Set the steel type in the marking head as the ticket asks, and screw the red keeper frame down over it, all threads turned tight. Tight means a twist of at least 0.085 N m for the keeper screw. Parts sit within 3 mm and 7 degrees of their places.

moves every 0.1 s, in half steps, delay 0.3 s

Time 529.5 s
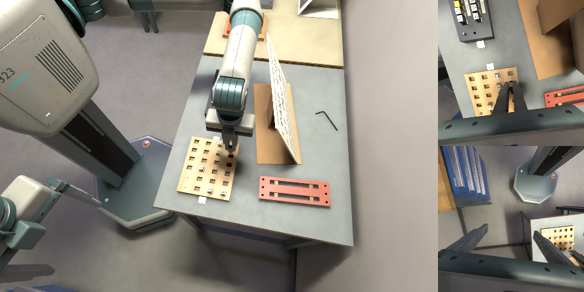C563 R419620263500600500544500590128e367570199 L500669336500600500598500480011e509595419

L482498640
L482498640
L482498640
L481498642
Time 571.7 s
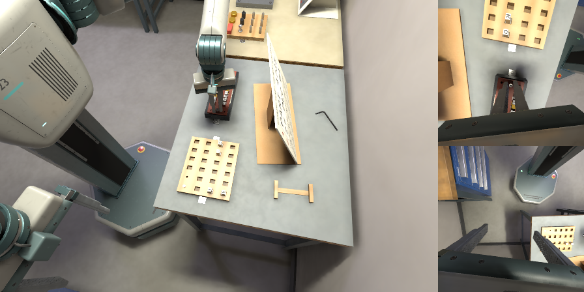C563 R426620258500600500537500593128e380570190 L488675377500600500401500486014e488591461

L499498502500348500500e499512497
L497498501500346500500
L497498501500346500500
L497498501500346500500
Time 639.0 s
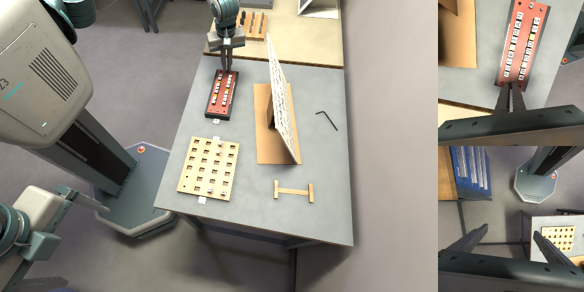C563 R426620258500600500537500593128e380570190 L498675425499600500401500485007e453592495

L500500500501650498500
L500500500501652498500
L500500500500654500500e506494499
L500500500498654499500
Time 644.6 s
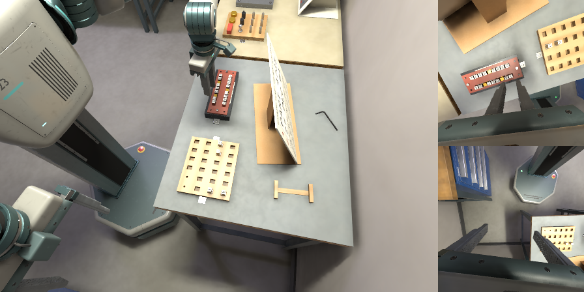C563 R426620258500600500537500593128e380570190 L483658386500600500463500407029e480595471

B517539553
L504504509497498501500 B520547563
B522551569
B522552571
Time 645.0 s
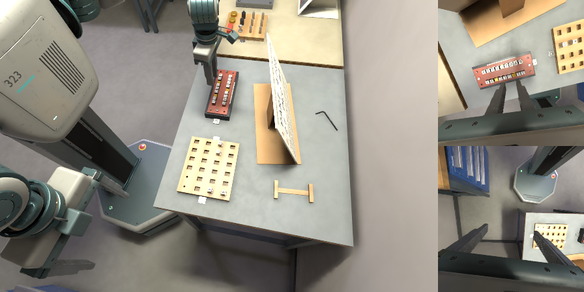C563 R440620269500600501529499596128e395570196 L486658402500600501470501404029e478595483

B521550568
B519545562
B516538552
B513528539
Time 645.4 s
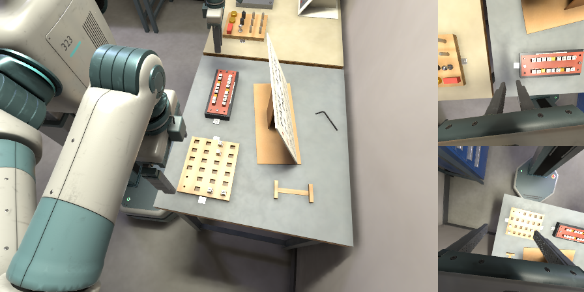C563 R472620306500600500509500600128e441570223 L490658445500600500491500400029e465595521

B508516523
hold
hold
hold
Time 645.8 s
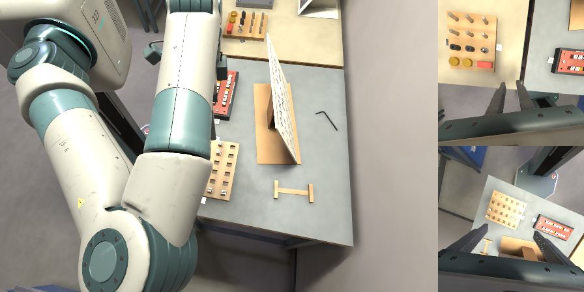C563 R488619335500600499495501600128e473570251 L487659475500600499505499400029e450595549

hold
hold
hold
hold
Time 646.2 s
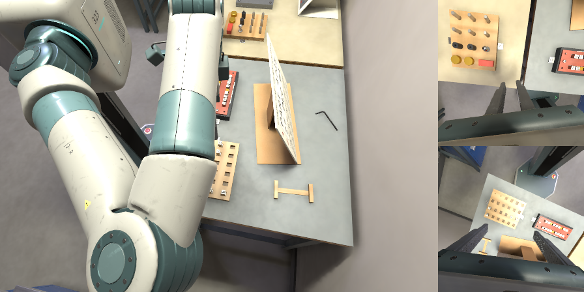C563 R488620334500600500495500600128e475570253 L487658474500600500506500400029e449595551

hold
hold
hold
hold
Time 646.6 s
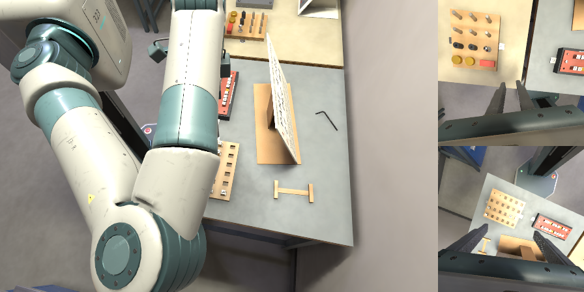C563 R489620335500600500494500600128e475570253 L487658475500600500506500400029e449595551

R521500504500504500460
R548498507500510500460
R584494513499520497460
R613490520498528496500
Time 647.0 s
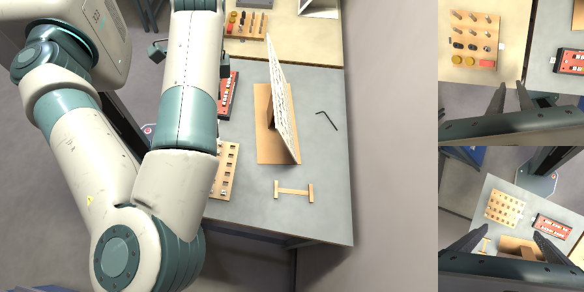C563 R489620335500600500494500600126e475570253 L487658475500600500506500400029e449595551

R633484526498536496500e554490553
R641482528499538494500
R644484531499540494500
R642486534499540494500
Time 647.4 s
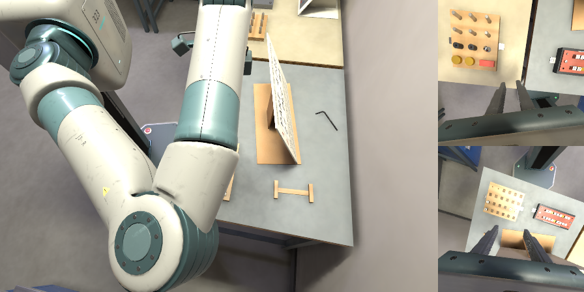C563 R502619337500600500505500600070e479571257 L487658475500600500506500400029e449595551

R643494537499542494500
R643502539498542492500e560494581
R642514541498540492500e557500582
R639526542498540492500e555504585
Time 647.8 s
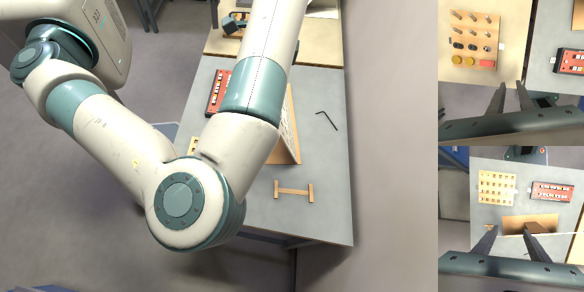C563 R525617342501600499526501597070e488569266 L487658475500600500506500400029e449595551

R635540541500540493500
R631554541500542493500
R623568541501542491500
R616580541501542491500
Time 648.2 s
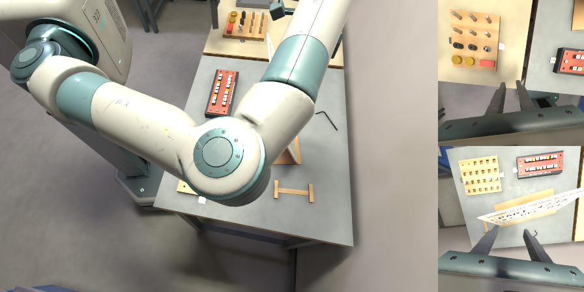C563 R547619348503600497546501589070e498569279 L487658475500600500506500400029e449595551

R607592540501540491500
R598602539501540491500
R591610537501540491500
R583616537501540491500
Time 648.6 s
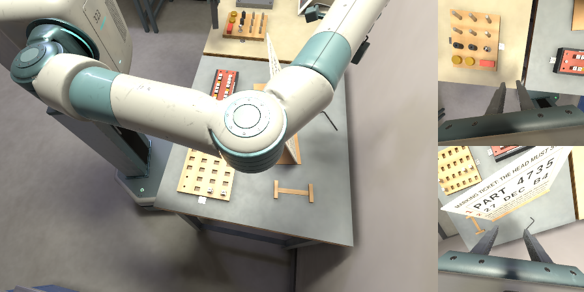C563 R566630355505600496565500576070e506573292 L487658475500600500506500400029e449595551

R576622534501540491500
R568628531501540491500
R560632529501542491500
R551632523501540491500
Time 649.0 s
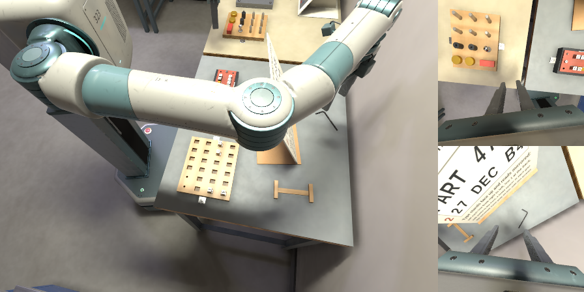C563 R581647361507600495580497560070e511581306 L487658475500600500506500400029e449595551

R539618520503532492500
R527596513502524494500
R516568508
R508542503
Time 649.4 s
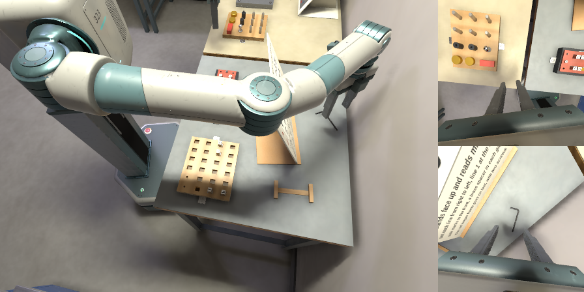C563 R590667365509599494591495542070e514592319 L487658475500600500506500400029e449595551

R502522501
hold
hold
hold
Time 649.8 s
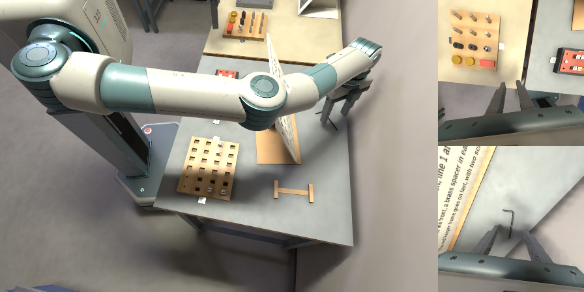C563 R593679367510599494594493534070e514599327 L487658475500600500506500400029e449595551

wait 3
R496498495 L498498496
hold
hold
R498498496
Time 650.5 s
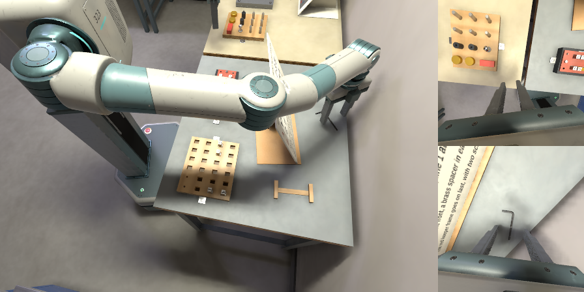C563 R594679367510599494594492534070e514600327 L487658475500600500506500400029e449595551

hold
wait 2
R499510502500500500460
R501522503500500500460
R501530503500500500467
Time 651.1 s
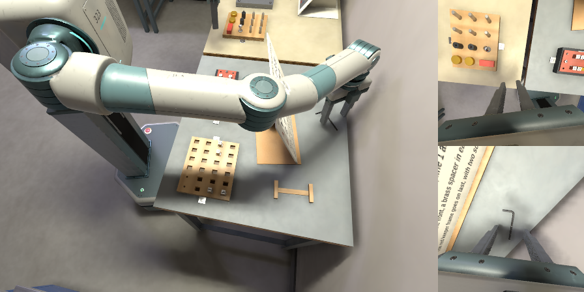C563 R594679366510599494594492534070e514600327 L487658475500600500506500400029e449595551

R500530500
R497522498
R497512498
hold
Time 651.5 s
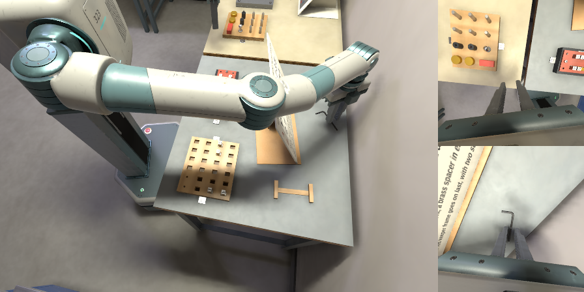C563 R594682367510599494594493534020e514602329 L487658475500600500506500400029e449595551

R497504498501500498481
hold
R499502497
hold
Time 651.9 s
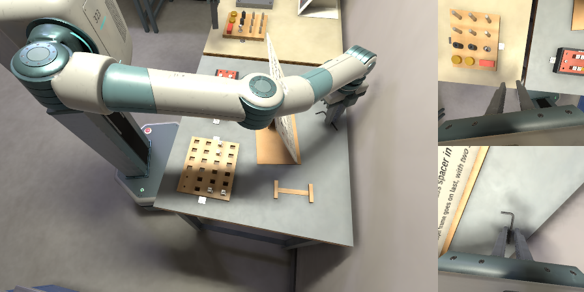C563 R594684367510599494594493534020e514603330 L487658475500600500506500400029e449595551

R499496497
R499484497
R496470491502498501500
R490452479504494500500
R480438457506488502500
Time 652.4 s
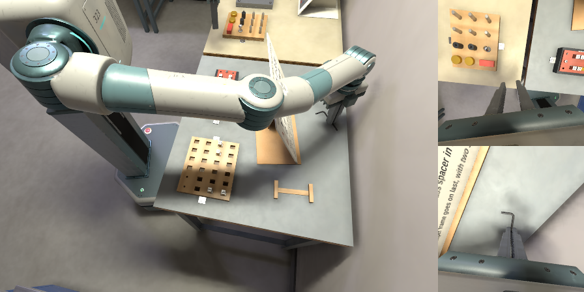C563 R594685367511599494594492534005e514603329 L487658475500600500506500400029e449595551

R467428429511482502500
R455422407513478501500
R447420393516476501500
R440422390516476501500
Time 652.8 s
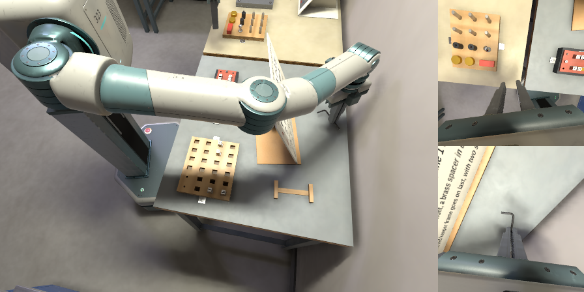C563 R593679365511599495593492536005e513600323 L487658475500600500506500400029e449595551

R434424389516476501500
R430426391516476501500
R425428390516476501500
R421432393516474501500
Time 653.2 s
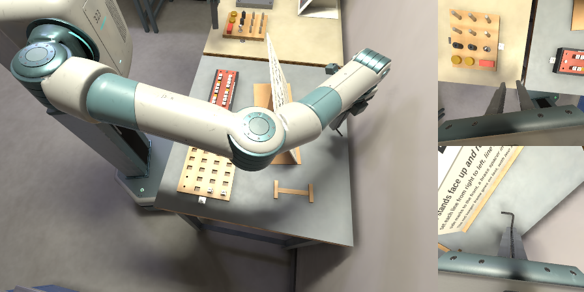C563 R586667350511599504588488547005e508595299 L487658475500600500506500400029e449595551

R418432395516474501500
R411434398515474498500
R406434402515476498500
R401436406517476496500
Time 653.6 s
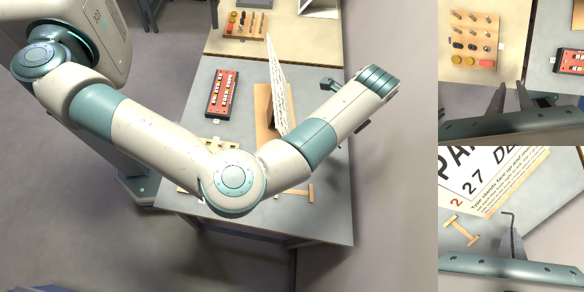C563 R575656333510599514581484556005e497591276 L487658475500600500506500400029e449595551

R394438413517476496500
R387442421517476496500e392482409
R378444431517476496500
R370448448518476495500
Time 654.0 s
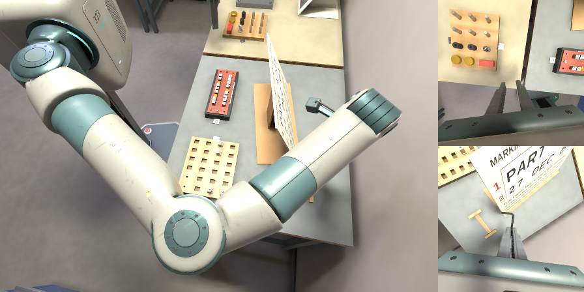C563 R561646318510597523572477565005e482589258 L487658475500600500506500400029e449595551

R363454469516476494500
R358464495516476494500
R358476525516476494500
R366488557516476494500
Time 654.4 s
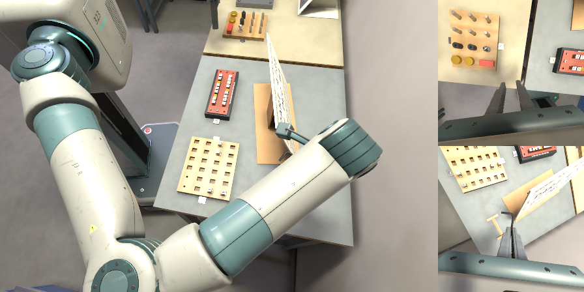C563 R543638306509594533563469571005e463587244 L487658475500600500506500400029e449595551

R380500584517476492500
R396512607517476492500e465500487
R414520623517476492500
R428526635518476490500 L500496488496500500500
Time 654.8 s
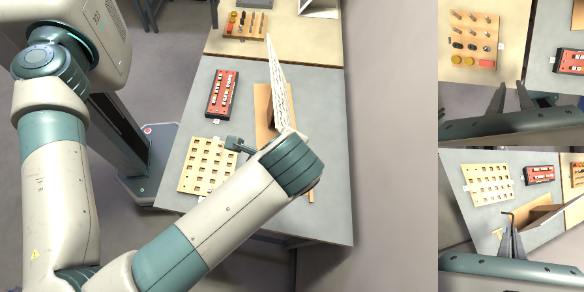C563 R522634308509591541552461576005e445586235 L487658475500600500506500400029e449595551

R443530641518478490500 L503494466488500500500
R455534645519478489500 L507488433478500498500
R463536647519480489500 L509482401466500497500
R472538648519480489500e582538538 L512478377459500497500
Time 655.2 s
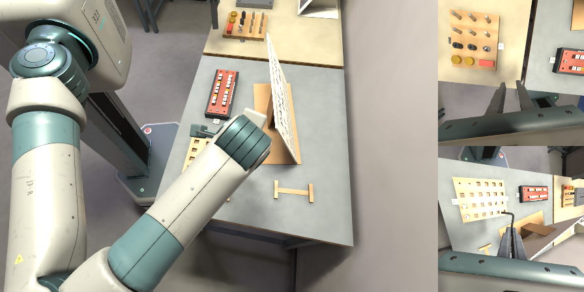C563 R508636325507587549540452578005e441587234 L487658475500600500506500400029e449595551

R479538648518480487500e593542548 L512478366454500497500
R485538650519480486500e598546555 L513478361452500498500
R491540648517480485500 L512478358452500498500
R495540649517480485500 L514478359450500497500
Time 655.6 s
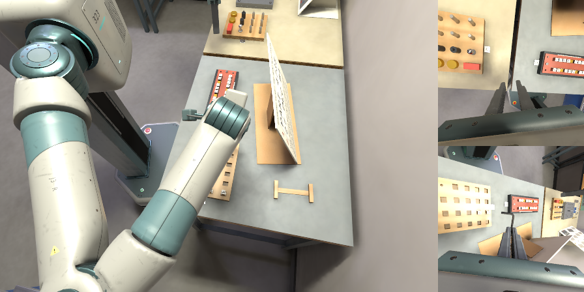C563 R502642348507581558528443577004e451591238 L488656462501599485506485401029e453597549

R501540648518482483500 L512480358450500497500
R506542646518482483500 L512484358450500497500
R509542646518482483500e586574595 L514488359451500495500e532558461
R511538635517484485500e576568593 L511496372454500497500
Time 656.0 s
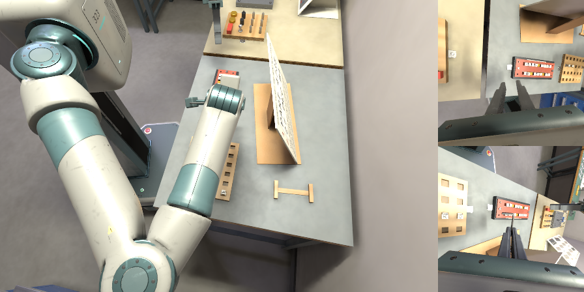C563 R501648371505575566515434574004e467599247 L491653440502592461506461408029e458602545

R512532615514488485500e560558584 L508504391462500497500
R509524582511492490500 L505518411471500498500
R508512548 L504536424
R503504521 L502544437
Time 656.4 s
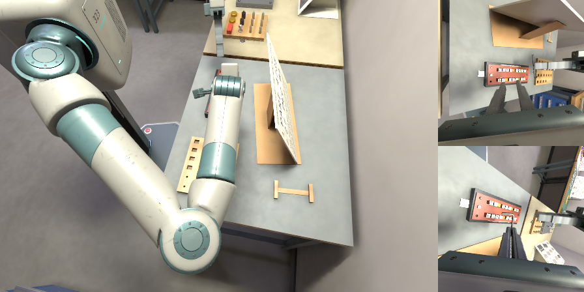C563 R502655393505568573502427568004e481610261 L493651418503579439505439421029e464610539

L501542451
L500528467
L497516482
hold
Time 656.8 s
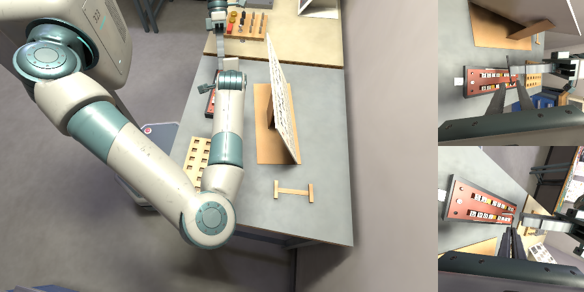C563 R504658404505565576497424565004e486616269 L494656405503571430504430429029e467619533

hold
hold
hold
L498498499
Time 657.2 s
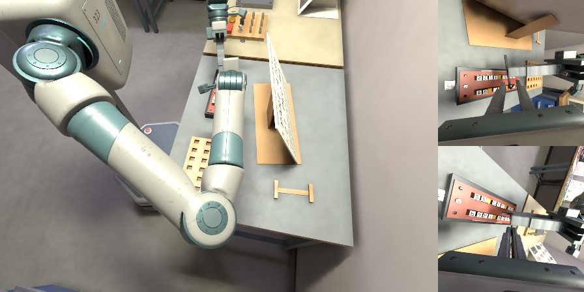C563 R504658404505565576496424565004e486616269 L494660401504571429504429429029e469623530

hold
R499498502
hold
hold
L498502499500500500493
L498504496500500500484
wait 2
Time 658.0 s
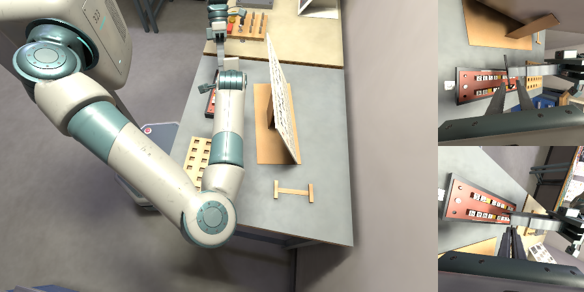C563 R504658404505565576497424565004e486616269 L494660401504571429504429429029e469623530

hold
L497498501500500500486
hold
hold
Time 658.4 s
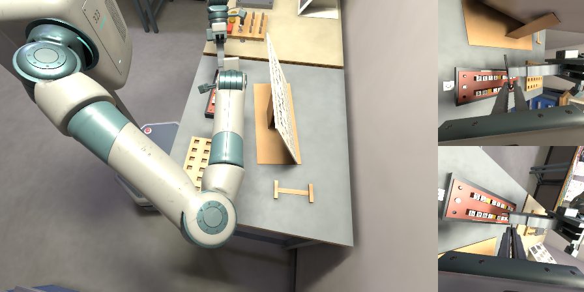C563 R504658404505565576497424565004e486616269 L494660401504571429504429429013e469623529

hold
R499500502500500500513
hold
L498498499
hold
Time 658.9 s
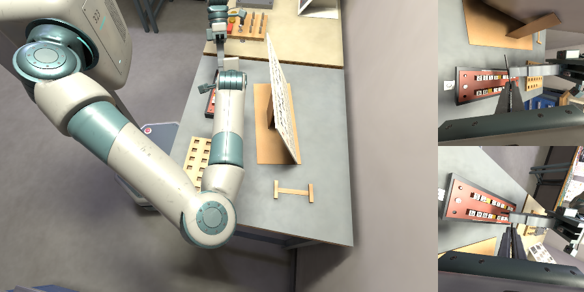C563 R504658404505565576496424565004e486616269 L494660401504571430505429429004e469623529

R498494492
R497482479
R496472462 L499498502501496503500
R496468447 L500498504503492507500
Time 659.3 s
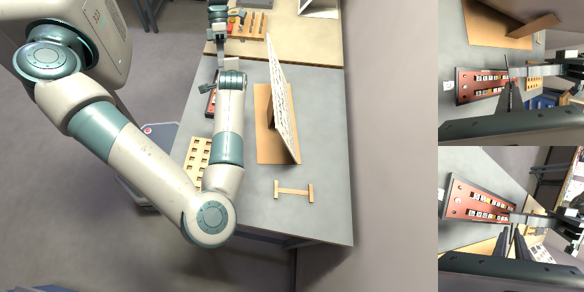C563 R504658404505565576496424565017e486616269 L494660401504571429504429429004e469623529

R498470425 L499498509507484514500
R502474397 L499498516512476522500
R503476373 L501498520515470529500
R504478360e395450404 L502498523517466530500
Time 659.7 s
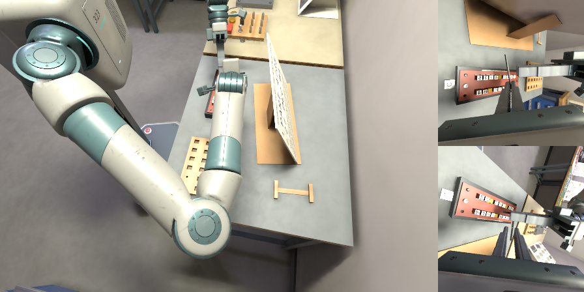C563 R504655398505565576496424565017e483613265 L494660401504571430507430429004e469623529

R504480356e389448410 L502500523517464530500
R506482354 L501500524517464530500
R506486354 L501500524518462528500
R506488354 L503498525518462528500
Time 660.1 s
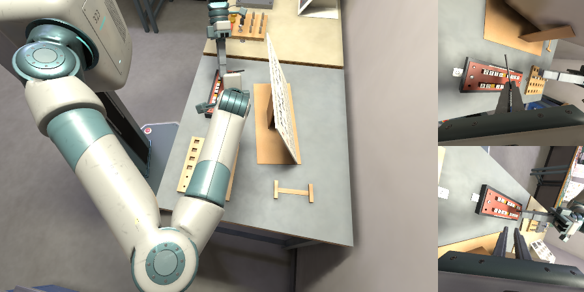C563 R505651379505565576496424565017e470606251 L495660404504577436528438427004e471621528

R505490366 L501500524519462526500
R504492386 L501500524519460526500
R502492418 L500500526517460525500
R500496452 L502502527518458524500
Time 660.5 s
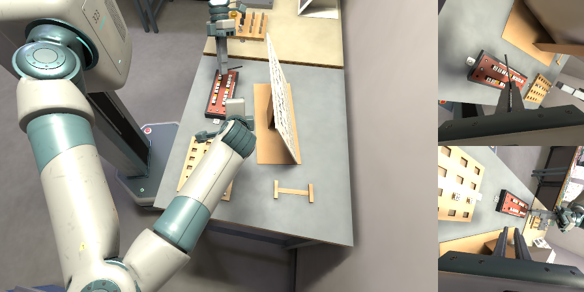C563 R506649356505564576497424565017e452599239 L495661408503583445552451430004e473619527

L502502527518458524500
L502502527518458521500
L502502527518458521500
L502502527519458519500
